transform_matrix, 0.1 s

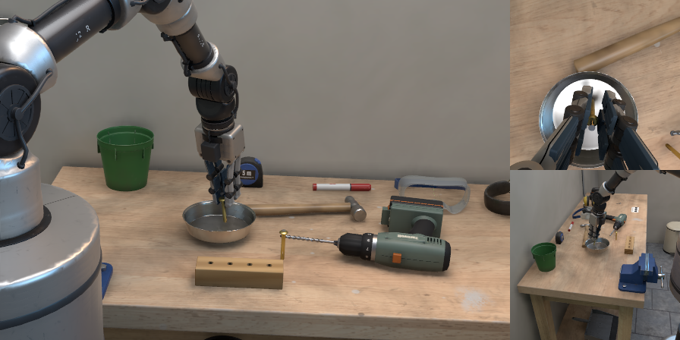R 640 199 964, 23 8 -97, 31 -95 0, 15. Camera -435 -976 1666, 65 66 -38, 72 -69 4
matrix: 0.923 0.310 0.228 0.640 0.301 -0.951 0.076 0.199 0.240 -0.001 -0.971 0.964; gripper: 0.015

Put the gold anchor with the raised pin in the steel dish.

matrix: 0.933 0.310 0.184 0.628 0.303 -0.951 0.063 0.195 0.194 -0.003 -0.981 0.955; gripper: 0.000
